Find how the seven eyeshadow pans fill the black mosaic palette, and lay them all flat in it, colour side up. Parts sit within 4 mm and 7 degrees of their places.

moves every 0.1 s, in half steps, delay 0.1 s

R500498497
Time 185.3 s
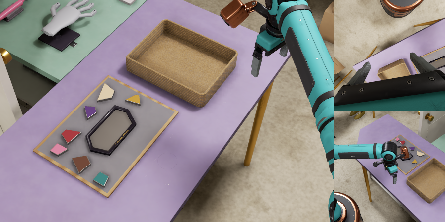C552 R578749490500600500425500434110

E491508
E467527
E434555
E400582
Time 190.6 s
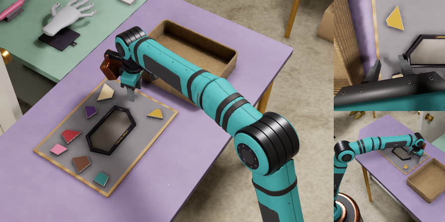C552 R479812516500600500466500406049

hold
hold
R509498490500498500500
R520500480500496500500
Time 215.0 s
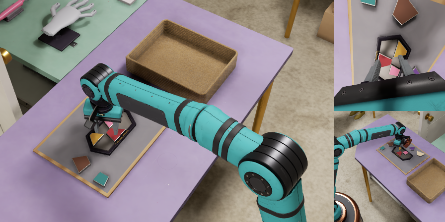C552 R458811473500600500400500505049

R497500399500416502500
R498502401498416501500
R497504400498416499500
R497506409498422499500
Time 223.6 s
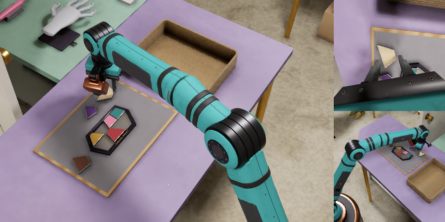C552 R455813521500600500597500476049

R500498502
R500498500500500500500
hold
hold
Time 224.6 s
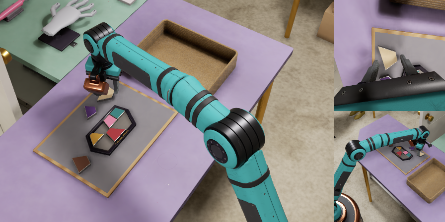C552 R455815522500600500597500476059

R502516500
R502510500
hold
hold
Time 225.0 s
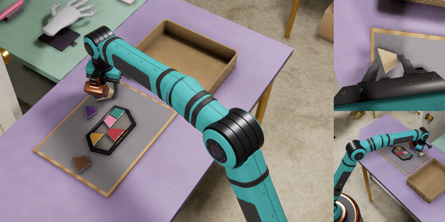C552 R455818522500600500597500476059

hold
hold
hold
R501498498500500500481
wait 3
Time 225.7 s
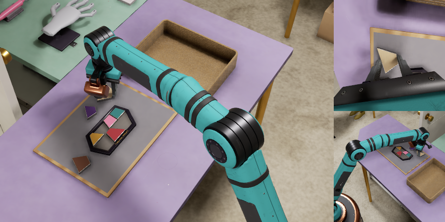C552 R455818522500600500597500476044

R500492500
R500482500
R502472493500502500500
R509464485500504500500
R519466462500510500500
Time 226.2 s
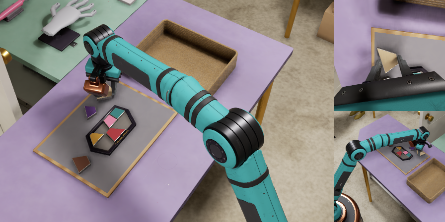C552 R455816522500600500597500476044

R534472431500520500500
R548482402500530500500
R555490384500534500500
R555500385500534500500
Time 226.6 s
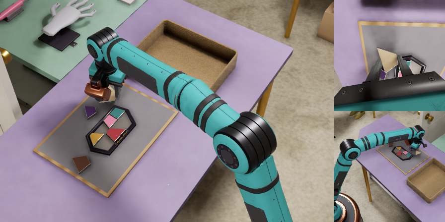C552 R460811511500600500594500465044

R549506399500530500500
R537508427500522500500
R523506456498514501500
R511502479
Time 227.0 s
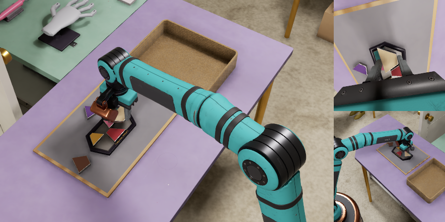C552 R469812492500600501585500447044

R505498492
hold
hold
hold
hold
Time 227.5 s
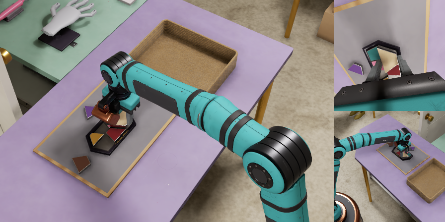C552 R470813489500600500583500445044

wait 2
R502498499
R502502499
R503506498
R502508499
R502508499
R502510499
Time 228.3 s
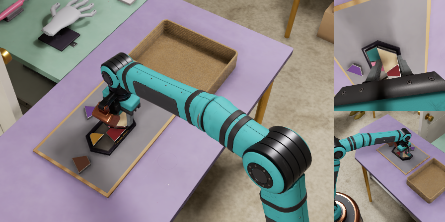C552 R471814489500600500583500445044

R502508499
R502504499
hold
hold
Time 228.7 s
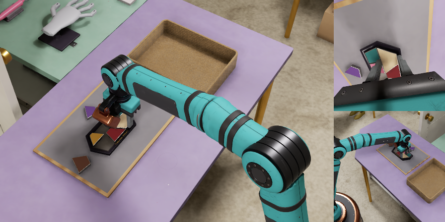C552 R471816489500600500583500445044

hold
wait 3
R502498499500500500515
hold
hold
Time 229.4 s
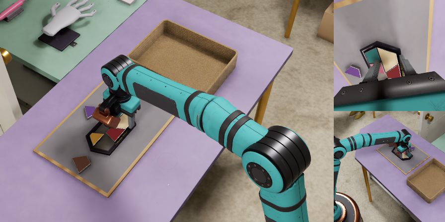C552 R471816489500600500583500445059

hold
R502494499
R502486499
R497478499500496500500
R491472504500490500500
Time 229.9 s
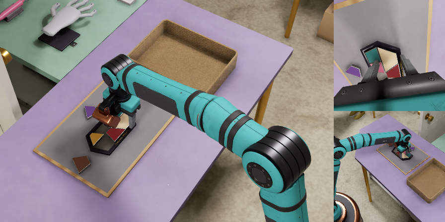C552 R471815489500600500583500445059

R470476512500474500500
R443482526500450500500
R418490537500428500500
R403498543500414500500
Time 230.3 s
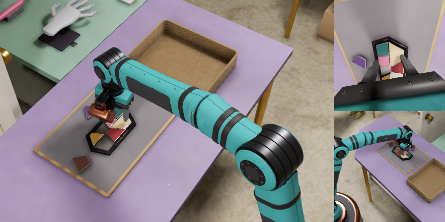C552 R463811492500600500594500465059

R406504543502414499500
R416508536502424500500
R440508526500444500500
R464504516500466502500
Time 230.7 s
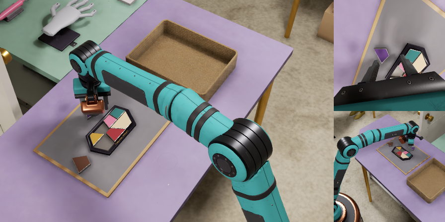C552 R446812500501600500599499517059

R484500507500484502500
R495498503
hold
hold
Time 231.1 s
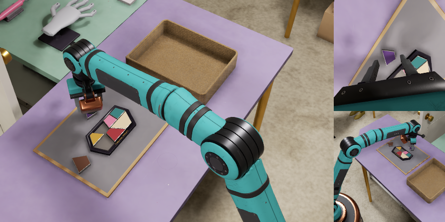C552 R443813502500600499596500528059

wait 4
R502506499502500501490
R502514499
R502520499
R502520499
